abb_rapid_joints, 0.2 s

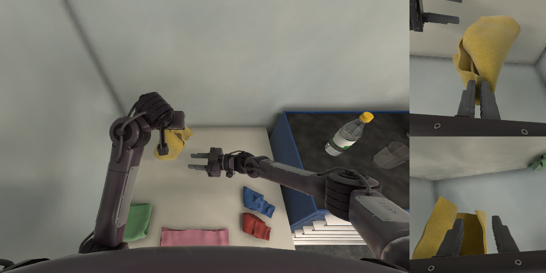R joints 42 22 -91 53 -2 42 42, 505 50 935, 17 96 -24, -98 17 1, 40. L joints 10 0 -11 114 -36 -96 46, 530 113 1136, 48 0 -88, 1 100 0, 7. Torso joints 941. Base. Head 0 54. Camera 129 -1 1642, 58 0 -82, 0 -100 0
T_ROB_R: MoveAbsJ [41.7,22.0,-90.8,53.3,-1.7,41.7,41.7], vmax, fine, tool0;
T_ROB_R: g_MoveTo 39.7;
T_ROB_L: MoveAbsJ [9.9,-0.2,-11.2,113.5,-36.4,-96.2,46.4], vmax, fine, tool0;
T_ROB_L: g_MoveTo 6.6;
Set_torso [941.5];
Set_base [0.0,0.0,0.0];
Set_head [0.0,54.4];

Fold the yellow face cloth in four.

T_ROB_R: MoveAbsJ [41.0,19.0,-89.9,50.3,-1.2,42.9,41.5], vmax, fine, tool0;
T_ROB_L: g_MoveTo 7.5;
Set_base [0.1,0.1,0.0];
